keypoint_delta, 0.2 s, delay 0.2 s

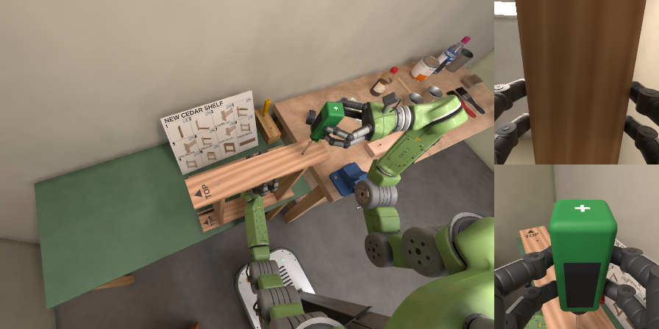R 257 450 340, -95 32 4, 3 -4 100, 34, tips 19 -21 144, 18 29 147, -18 28 147, -18 -22 144. L 121 629 287, 0 -100 0, -40 0 92, 86, tips 19 52 146, 18 -50 146, -18 -50 146, -18 52 146. Base. Camera 1035, 10 90 43, 99 -11 0

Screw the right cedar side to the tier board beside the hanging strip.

R498509505500502517500504487t500540477i500442460m500443460r500551465 L500501501506499487493499515t500497500i500505500m500504500r500493500 B500500500
